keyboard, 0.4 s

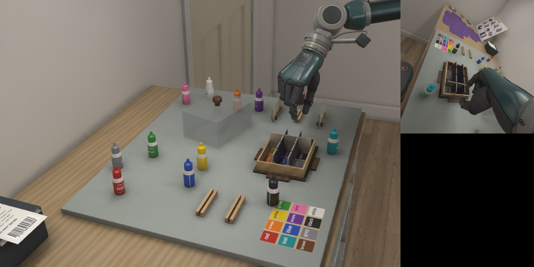R 210 494 978, -4 100 -6, -73 -7 -68, 15, tips 15 26 124, 16 68 125, 6 43 74, -10 41 66, -22 39 59. Base. Camera 596, -2 48 87, 100 5 0

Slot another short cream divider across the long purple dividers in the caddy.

> d18 f2 w24 e17 l1
